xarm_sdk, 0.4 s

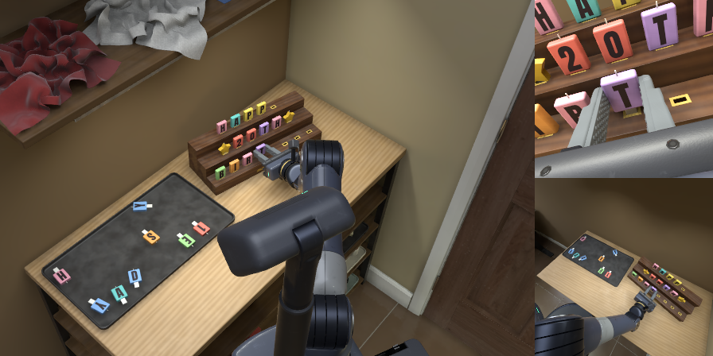R 748 -183 75, 95 21 -24, 22 -98 0, 31. Base. Camera -463 421 1461, 59 -31 -74, -42 -91 4
arm.set_servo_cartesian([747.8, -182.6, 75.5, -179.8, -76.3, 12.2])
arm.set_gripper_position(241)
base.move(0.0, 0.0, 0.0)

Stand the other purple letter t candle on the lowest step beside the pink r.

arm.set_servo_cartesian([747.8, -182.7, 67.2, -179.7, -76.3, 12.2])
arm.set_gripper_position(214)
